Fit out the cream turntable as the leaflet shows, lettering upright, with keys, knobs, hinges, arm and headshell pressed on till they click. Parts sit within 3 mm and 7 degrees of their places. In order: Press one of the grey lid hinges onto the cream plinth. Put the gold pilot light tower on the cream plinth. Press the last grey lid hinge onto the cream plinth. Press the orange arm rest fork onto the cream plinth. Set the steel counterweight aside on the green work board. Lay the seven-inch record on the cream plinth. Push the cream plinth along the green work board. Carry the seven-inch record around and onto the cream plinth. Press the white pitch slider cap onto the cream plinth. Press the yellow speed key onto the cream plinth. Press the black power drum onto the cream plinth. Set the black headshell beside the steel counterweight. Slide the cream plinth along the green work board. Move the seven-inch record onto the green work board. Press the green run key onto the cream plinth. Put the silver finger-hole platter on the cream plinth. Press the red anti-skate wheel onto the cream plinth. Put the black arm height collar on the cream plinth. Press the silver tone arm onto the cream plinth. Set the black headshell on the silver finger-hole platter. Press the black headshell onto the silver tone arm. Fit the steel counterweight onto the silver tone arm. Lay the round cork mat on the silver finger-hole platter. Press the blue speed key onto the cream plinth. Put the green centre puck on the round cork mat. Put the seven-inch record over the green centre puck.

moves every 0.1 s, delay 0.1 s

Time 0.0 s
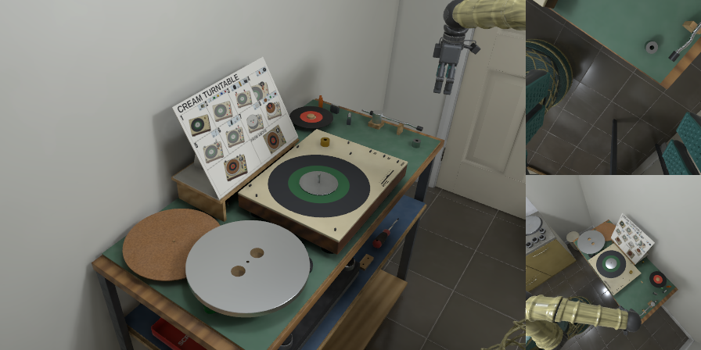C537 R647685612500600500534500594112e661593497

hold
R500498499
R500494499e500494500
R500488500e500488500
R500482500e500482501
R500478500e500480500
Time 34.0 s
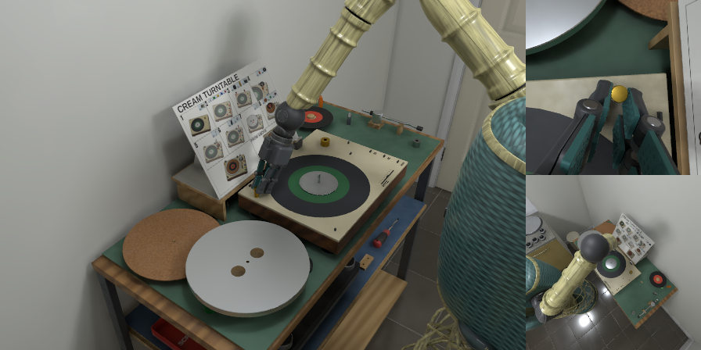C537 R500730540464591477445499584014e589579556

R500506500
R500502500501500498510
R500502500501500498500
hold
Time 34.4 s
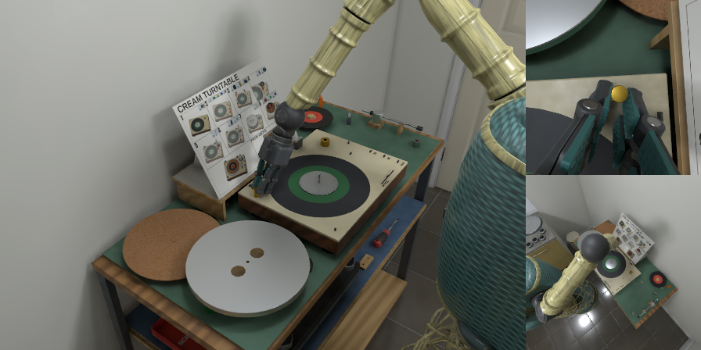C537 R500731540465591477445500584017e588579555

hold
R500496500
R500485500
R501472501500500500526
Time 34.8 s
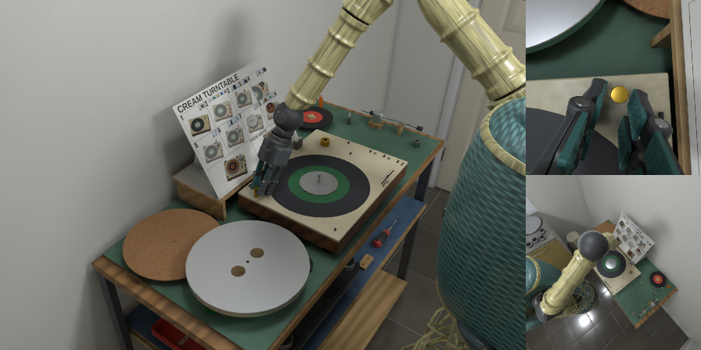C537 R500730540466592478445500584024e589577553

R506461508500501499500
R512458518500503498500e524470485
R520473532500505497500
R527494544500507495500
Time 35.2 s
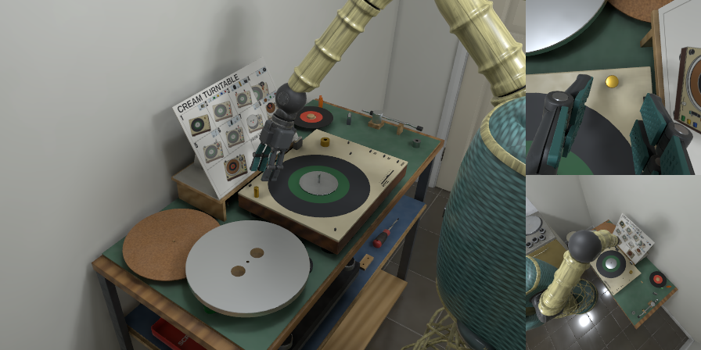C537 R502716544467592479447500585050e596568549

R531506551500508494500
R531508552500508494500
R532506550500507495500
R532506550501507495500e508501511
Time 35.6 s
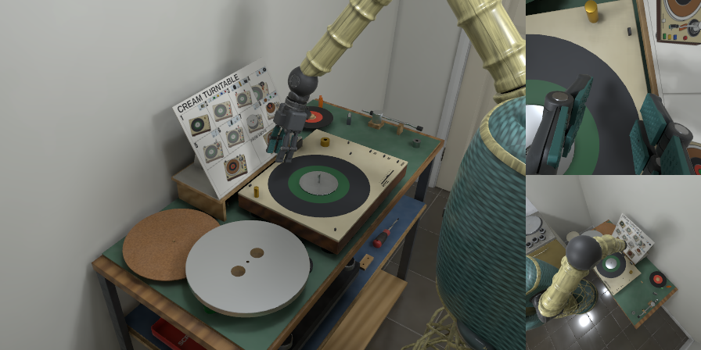C537 R515715564471594482457504590050e603566553

R532507551501508495500
R531508550501508494500
R531508550501508494500
R531507550501508495500
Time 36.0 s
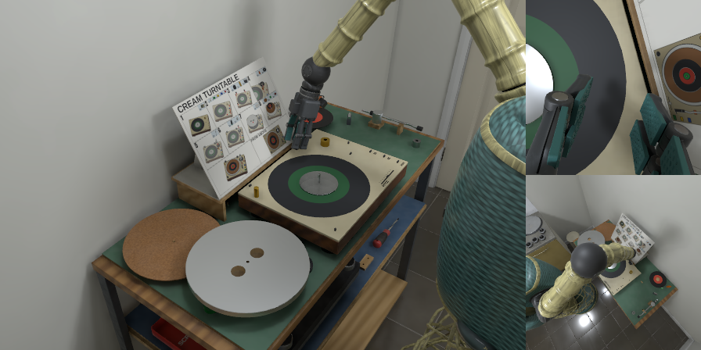C537 R529718586476596485468507594050e608567559

R531506551502508495500e504507511
R531506551502508495500e502507509
R531506550502508495500e501508511
R531507549501508495500e501510513
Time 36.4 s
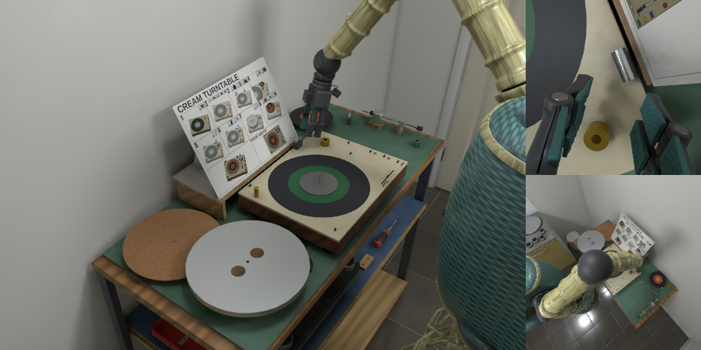C537 R543721608482598489480507598050e610570565

R531507550501508495500e501512514
R531507551502508495500e501513514
R531506551502508496500e501513515
R531506549502508496500
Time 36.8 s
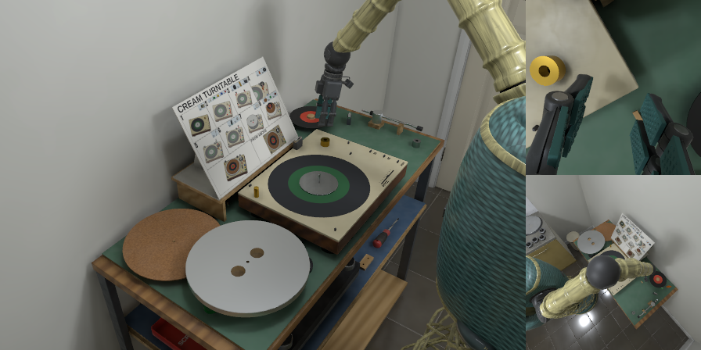C537 R557724630488599492492507599050e612575572

R531506549503508496500
R531507550503508496500
R531507550503508496500
R531507550503508496500
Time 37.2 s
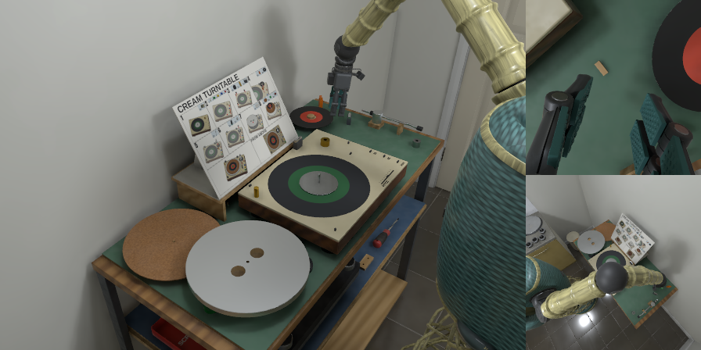C537 R571727652492600496505505600050e613582580

R530507549502508496500e498523517
R529509546502508496500e497525517
R520517533502505497500
R512526518502503498500
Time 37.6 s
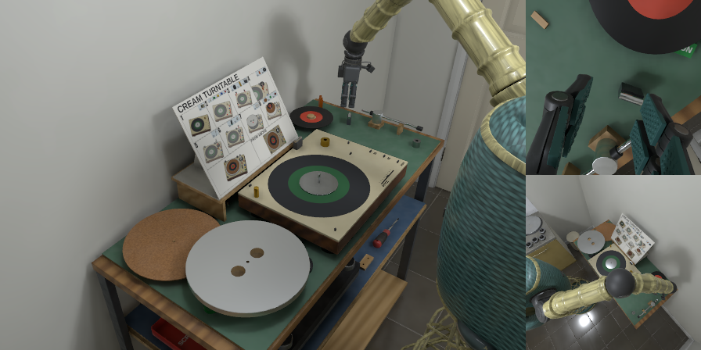C537 R584730673498600499517502599050e614592588

R504529507
R500525501
R499514498
hold
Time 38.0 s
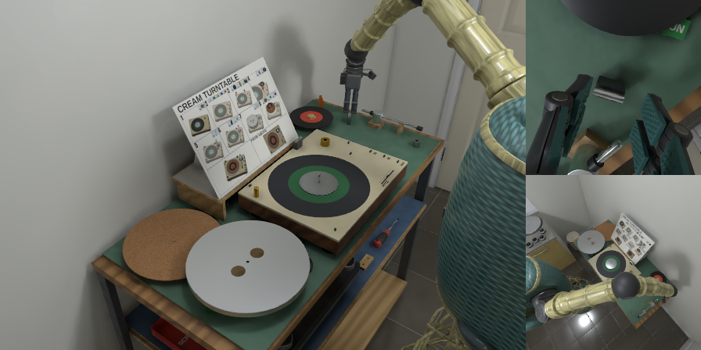C537 R587742678500600500519500598050e613601593

hold
hold
R504508498
R508517496
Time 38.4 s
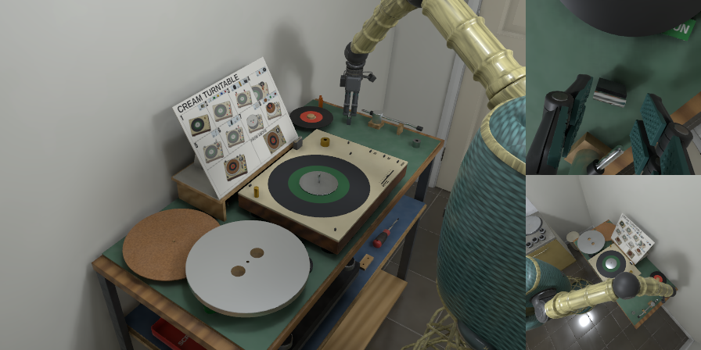C537 R588742678500600500519500598050e613602594

R506521497499501500500
R502518499
R499511499500500500500
hold
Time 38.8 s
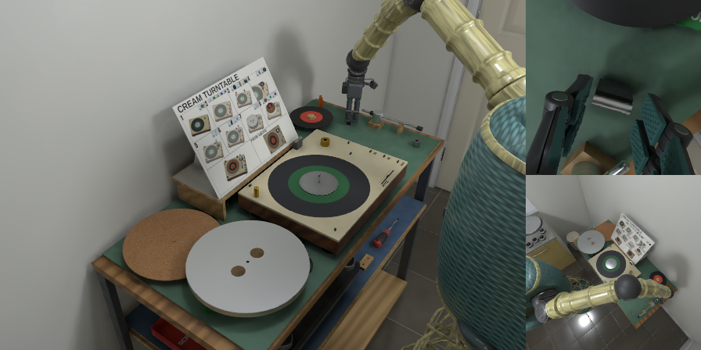C537 R590751677500600499520501598050e613606596

hold
hold
R500500500500500500460
R500500500500500500460
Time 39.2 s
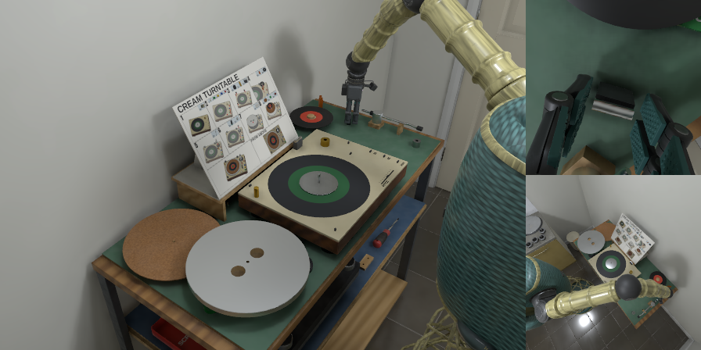C537 R590751677500600500520500598050e613607597

R500500499500500500460
R500499499500500500464
R500497499
R500485499
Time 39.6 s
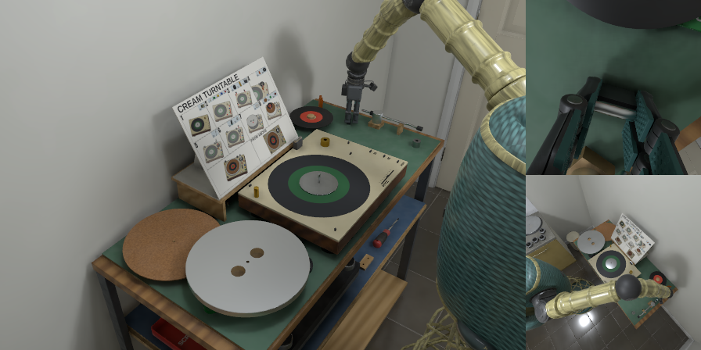C537 R590752677500600499520501598033e613607597

R500470499
R500453499e503470484
R499442498
R497437496
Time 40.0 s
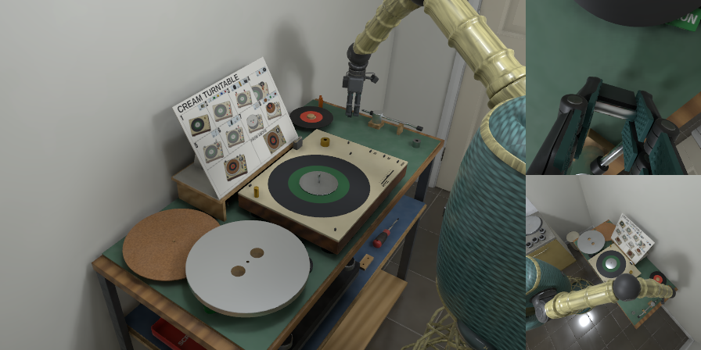C537 R590740677499600500520500598033e615599593

R494442491
R482458476500502500500
R470475461500504500500e479475466
R463490452500505499500
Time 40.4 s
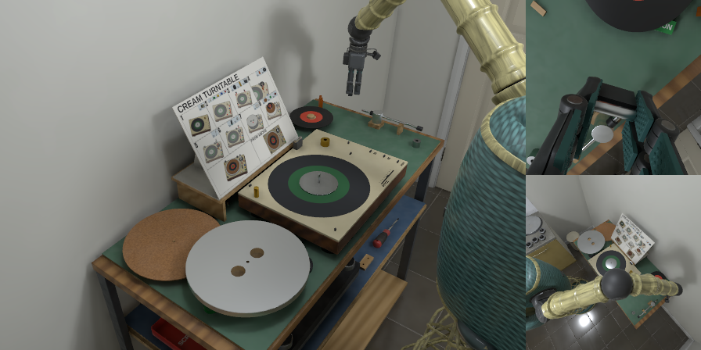C537 R586717672499600500521500598033e616583582

R461497449500505499500
R463501449499505500500
R464501451499505500500
R463501451499505500500e473493465
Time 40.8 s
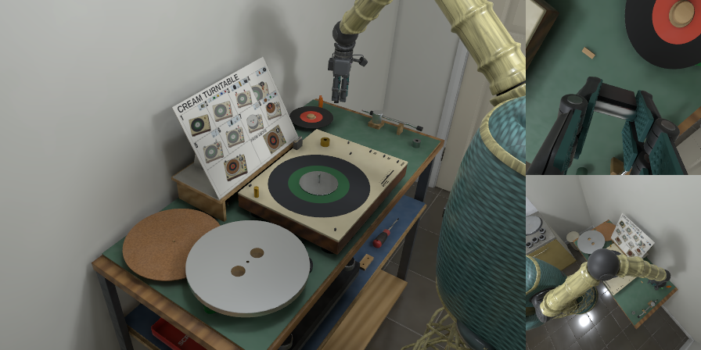C537 R570714651500600500529500596033e604576567

R462501450500505500500
R461501448500505500500
R463500449500505500500
R463500451499505500500e476497463
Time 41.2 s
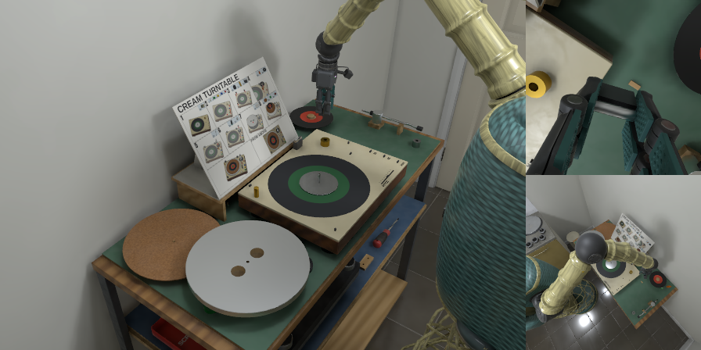C537 R553715630500600500536500593033e592573551

R463501451499505500500e477499462
R462501450500505500500e478500461
R463501450500505500500e480501461
R463500450499504501500e484501466
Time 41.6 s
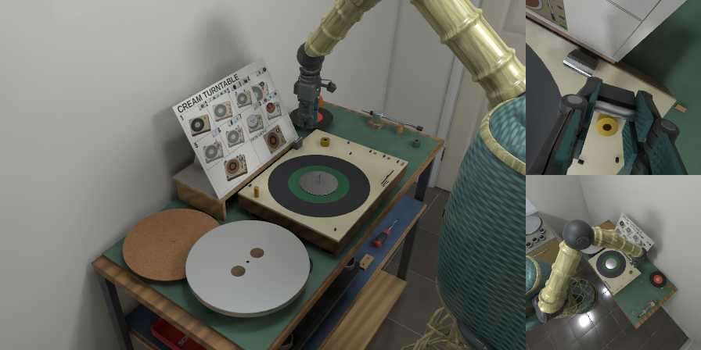C537 R537716608500600500543499590033e581573534

R463501450499504501500e495498480
R463501451500505500500e500496489
R463501451500505500500e502496495
R462500451499505500500e500498495
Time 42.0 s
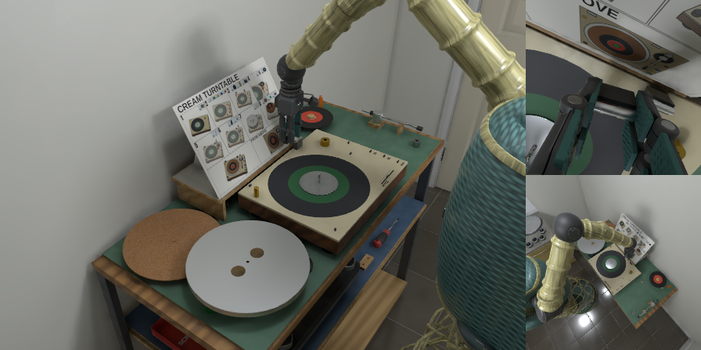C537 R521716587500600501549499587033e577572523

R462501450499505501500e499500498
R463501450500505501500e497502497
R464501451500505500500e496504499
R467503456499504500500e495507505
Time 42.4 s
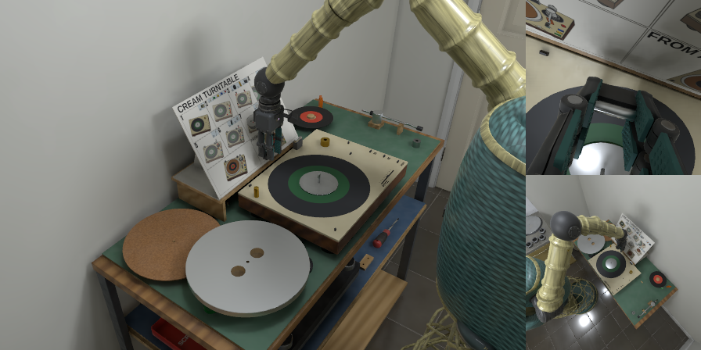C537 R504717565500600501556499583033e576572520

R471506463499503501500e493509503
R483514478499502501500e491511502
R494519491e490512503
R499513499e494507503
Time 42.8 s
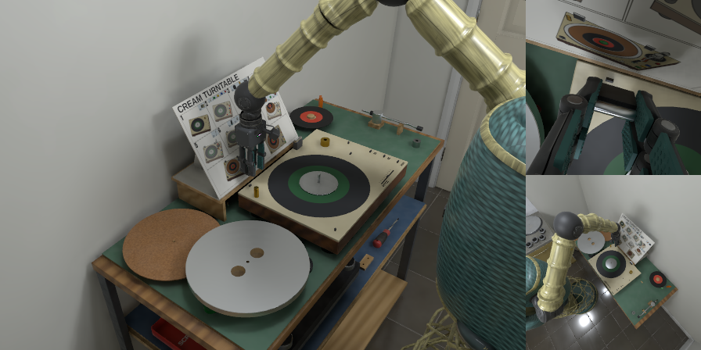C537 R492720550500600500560500580033e572577520

Re498502501
R501500500
hold
hold
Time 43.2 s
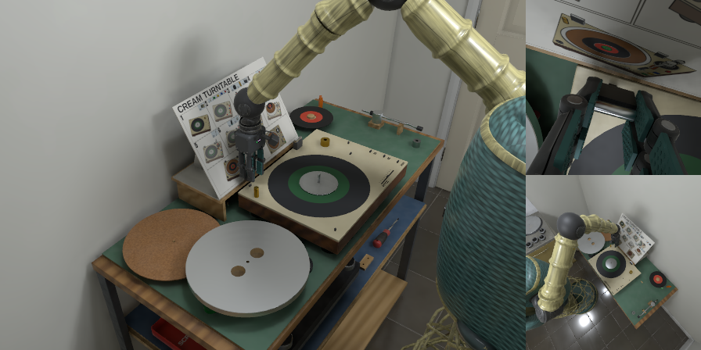C537 R492723549499600500560501580033e571578521

hold
hold
hold
R501501498501501501500e501499500
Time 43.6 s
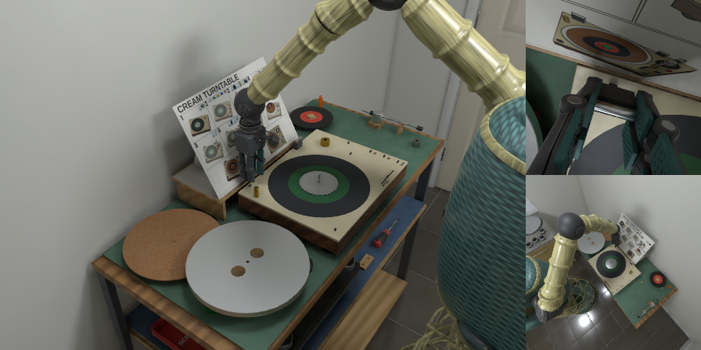C537 R492723549500600500560501580033e571578521

R501504495502502502500e502499501
R501505496e502500503
R500504498e500502506
R500506499
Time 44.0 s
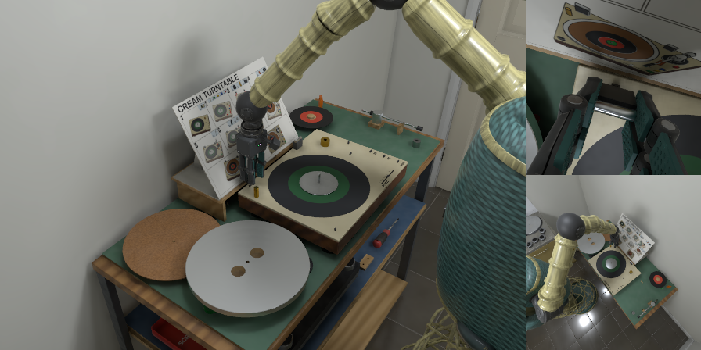C537 R492725548498600502561500579033e571578522

R500508500
R500508500
R500506500
R500507500
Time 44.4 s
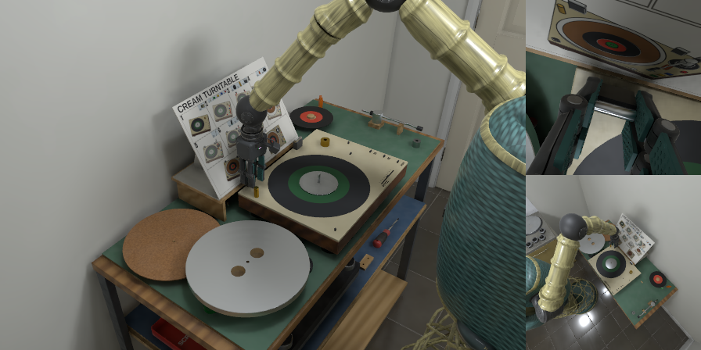C537 R492728548498600501561500579033e570580523

R500508500
R500511500
R500512500
hold
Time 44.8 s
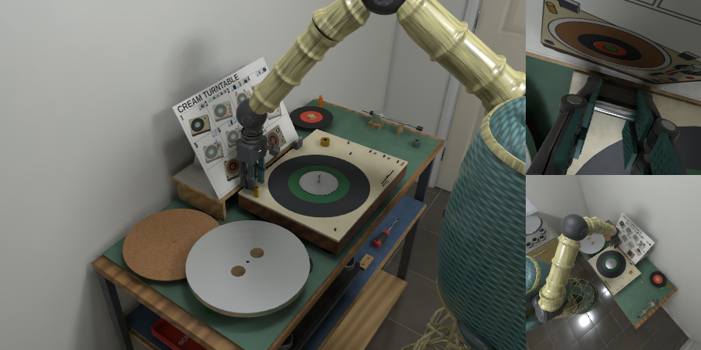C537 R492730548498600501561501579033e569582523

R500512499
hold
hold
R501507500
R501503500500500499510
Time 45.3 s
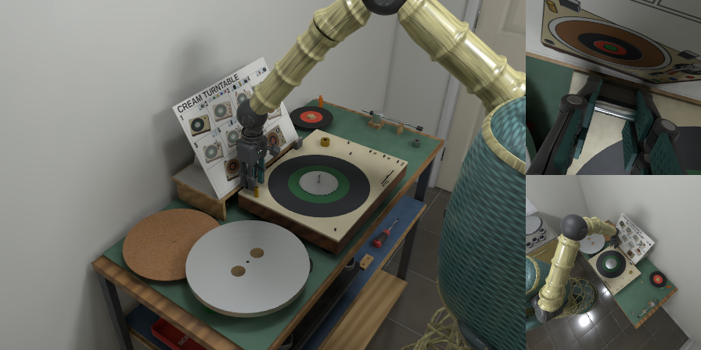C537 R492730548497600502561500579033e569582523

R501502499
R500500499
hold
R500496500
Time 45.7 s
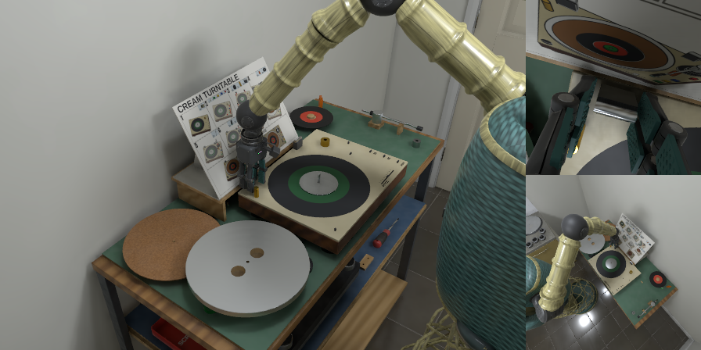C537 R492731548498600502561500579043e569582523

R500485500
R501472501
R508460507500501500500
R516456515500502500500
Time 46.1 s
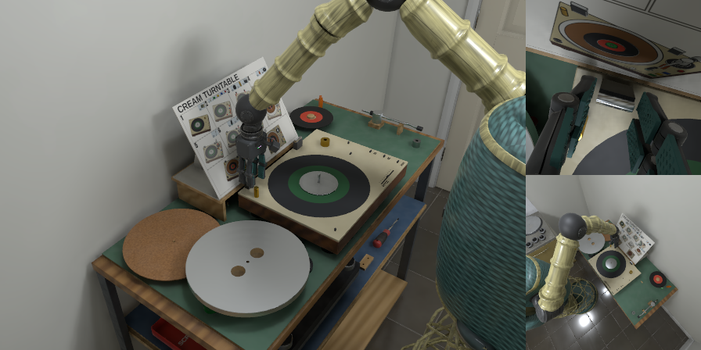C537 R492723548498600502561500579043e574575522

R528470528499505500500
R538489538499507500488
R543500543499507500500
R543502543500507499500
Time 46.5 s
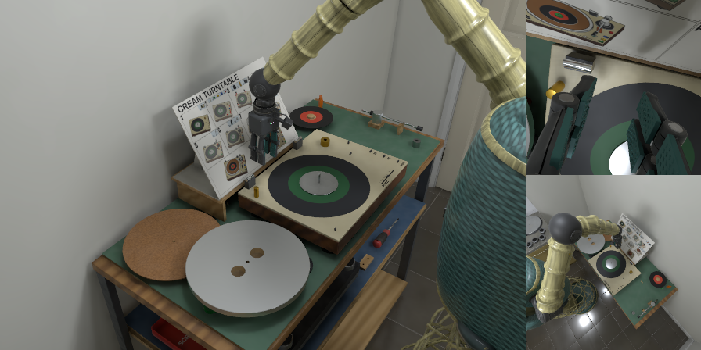C537 R503712559497600501566501575042e583568527

R544501541500507499500
R543501541500508499500
R543501542500508500500
R543501542500507500500
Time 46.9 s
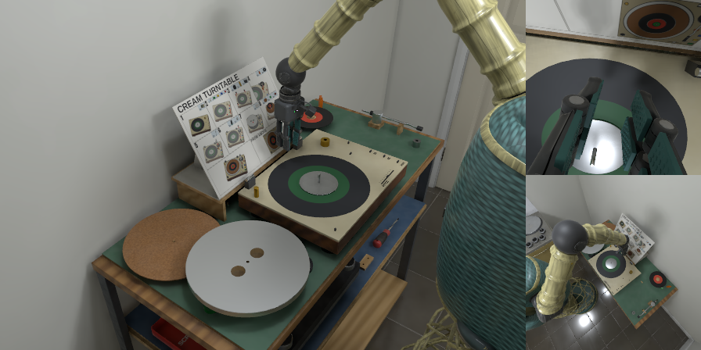C537 R525713579498600501575501566031e596564540

R542501543500507499500
R541501544500508499500
R536501547500508499500
R532501550500508499500
